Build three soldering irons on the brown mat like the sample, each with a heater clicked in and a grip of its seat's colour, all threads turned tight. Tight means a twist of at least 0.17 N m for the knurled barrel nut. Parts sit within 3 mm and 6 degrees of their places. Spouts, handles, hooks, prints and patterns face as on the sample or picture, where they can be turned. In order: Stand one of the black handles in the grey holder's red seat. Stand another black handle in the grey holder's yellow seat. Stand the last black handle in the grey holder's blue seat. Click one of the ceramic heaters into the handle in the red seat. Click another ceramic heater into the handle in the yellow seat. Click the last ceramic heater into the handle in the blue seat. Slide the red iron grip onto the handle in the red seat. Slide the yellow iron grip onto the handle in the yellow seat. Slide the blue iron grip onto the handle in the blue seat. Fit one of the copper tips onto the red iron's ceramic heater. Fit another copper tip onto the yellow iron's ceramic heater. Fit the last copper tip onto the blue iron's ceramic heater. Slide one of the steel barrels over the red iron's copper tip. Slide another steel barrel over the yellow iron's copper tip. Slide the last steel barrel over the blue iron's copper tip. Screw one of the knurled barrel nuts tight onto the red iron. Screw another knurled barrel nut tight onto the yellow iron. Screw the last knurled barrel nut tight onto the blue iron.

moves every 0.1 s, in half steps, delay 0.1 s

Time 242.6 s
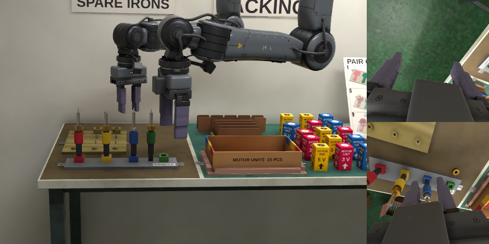C516 R464600619500600500587500550033e536542672 L496586528500600500468500595094e577541564

R581572499500538500500
R580568493502536500500e521496536
R566558493500530500500e511498525
R546548494500524500500
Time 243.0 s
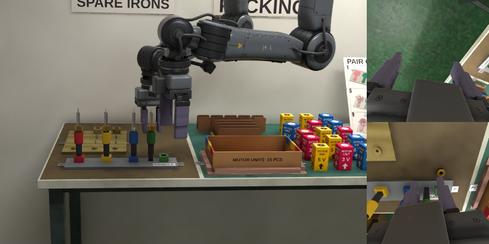C516 R481616619500600500597500523033e544541681 L496586527500600500468500595094e577541564

R526536497500516500500
R512526496500510500500
R504516499
R500508500
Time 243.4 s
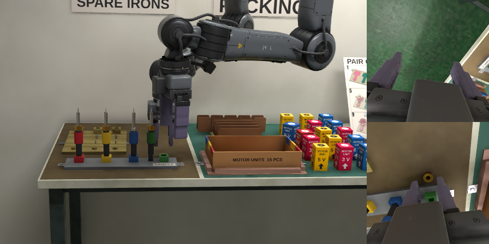C516 R488625618500600501600500510033e545541683 L496586527500600500468500595094e577542564

hold
hold
hold
R498512500
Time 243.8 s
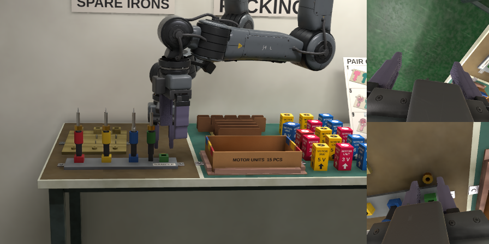C516 R488626618500600500600500510033e545541682 L495586527500600500468500595094e577542564

R498524498
R498528498
R500528498
R500524500
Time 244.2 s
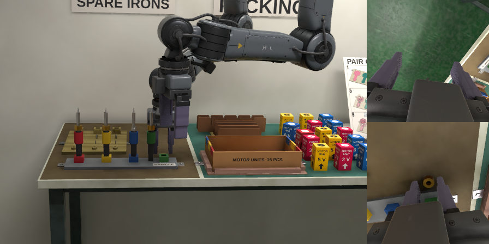C516 R487631618500600501600500510033e543541681 L495586527500600500468500595094e577542564

R500516500
hold
hold
R500500500500500500493
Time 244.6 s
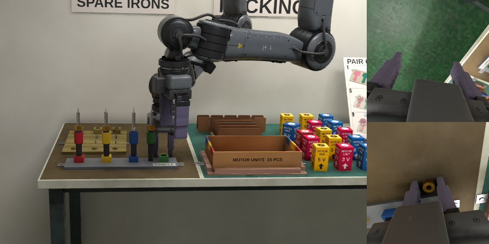C516 R487634618500600500600500510033e543541679 L495586527500600500468500595094e577542564

hold
hold
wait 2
R500500500500500500493
hold
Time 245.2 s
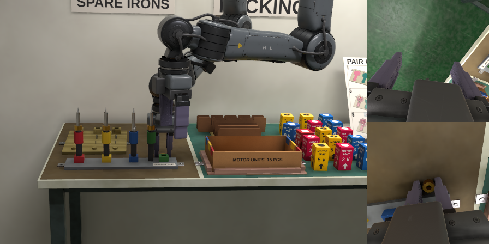C516 R488634618500600501600500510026e543541679 L495586527500600500468500595094e577542564

R500500500500500500493
hold
hold
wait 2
R500478500500494500500
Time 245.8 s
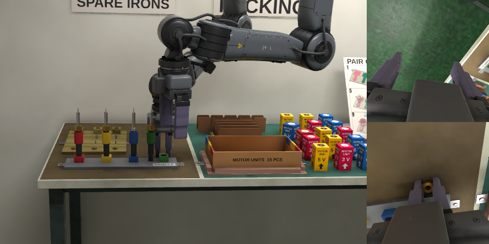C516 R488634618500600501600500510020e543541679 L495586527500600500468500595094e577542564

R500452500500488500500
R500432500500478500500
R498418498500466500500
R494412497500462498500
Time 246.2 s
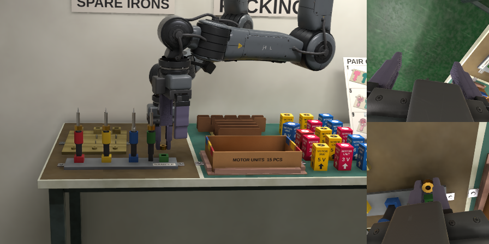C516 R488624618500600500598500519020e544541683 L496586527500600500468500595094e577542564

R493410495500462498500
R489410491500462500500
R484414488500462500500
R473418479500462500500
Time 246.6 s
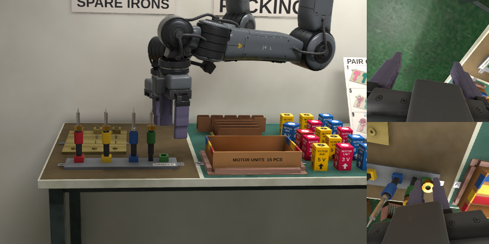C516 R486605617500600500588500547020e546541684 L496586527500600500468500595094e577542564

R464424473502462500500e484506444
R449442463502462500500
R438464456500464500500
R442480459500470500500
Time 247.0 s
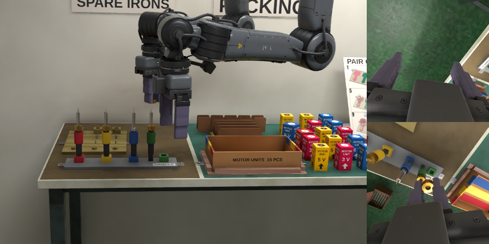C516 R478589611500600500571500571020e543542673 L496586527500600500468500595094e577542564

R455492468500476500500
R471504478500484500500
R484510488500490500500
R494510497
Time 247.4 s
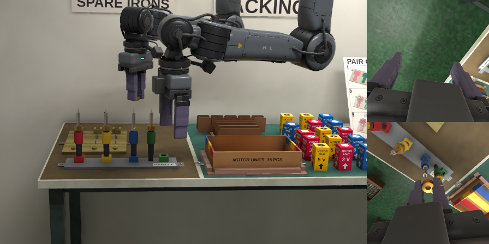C516 R468586604500600501556499583020e533541663 L495586527500600500468500595094e577542564

R498506500
R500504500
hold
hold
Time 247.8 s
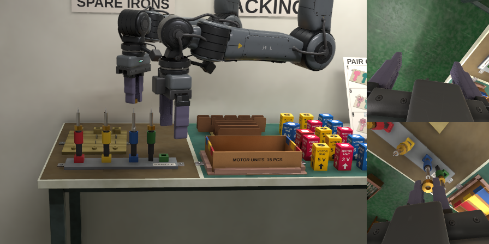C516 R467588603500600501555499584020e532541663 L495586527500600500468500595094e577542564

hold
R500512500
R500526500
R500532502
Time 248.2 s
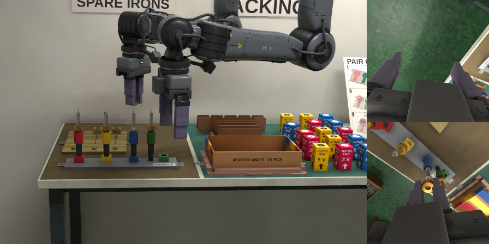C516 R467590603500600501555499584020e532541664 L495586527500600500468500595094e577542564

R500530500
R500522500
R500514500
R500510500
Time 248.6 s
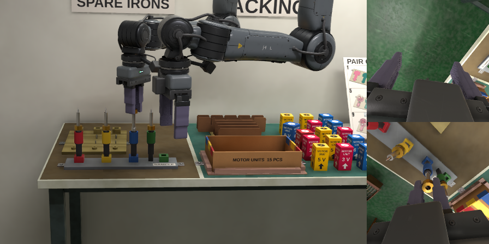C516 R467596603500600501555499584020e531541665 L495586527500600500468500595094e577542564

R500506500
R500504500
R500504500
hold
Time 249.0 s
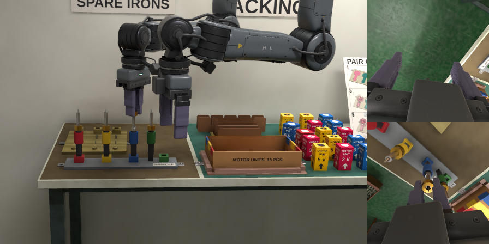C516 R467597603500600501555499584020e531541666 L495586527500600500468500595094e577542564

R500502500
hold
hold
hold
R500522500
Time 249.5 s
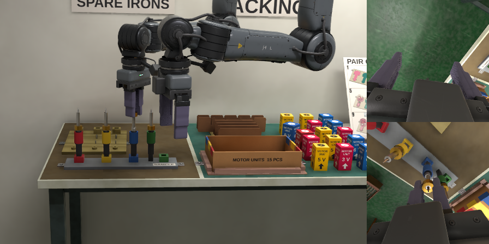C516 R467598603500600501555499584020e531541666 L495586527500600500468500595094e577542564

R500544500
R500542500
R500526500
R500516500
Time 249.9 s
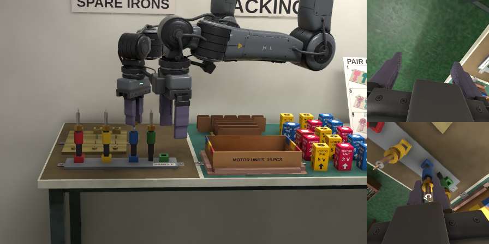C516 R467604603500600501555499584020e529541667 L495586527500600500468500595094e577542564

R500510500500504500500
R500506500500528500500
R500504500500556500500
R502504500500580500500
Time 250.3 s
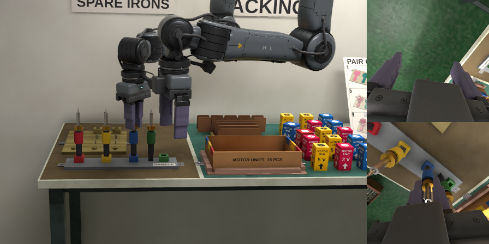C516 R467607603501600501562499579020e529541667 L495586527500600500468500595094e577542564

R502504500500594502500
R502504500500598502500
R500504500500600500500
R500504500500600500500
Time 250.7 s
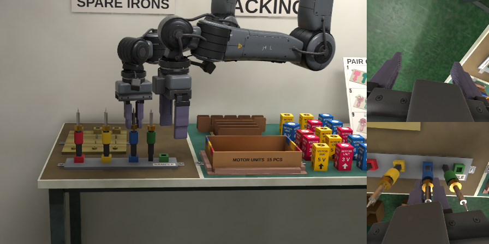C516 R467607603500600500597500524020e530541667 L495586527500600500468500595094e577542564

R502504500500600500500
R502504502500600502500
R502504500500598502500
R500504500500600500500
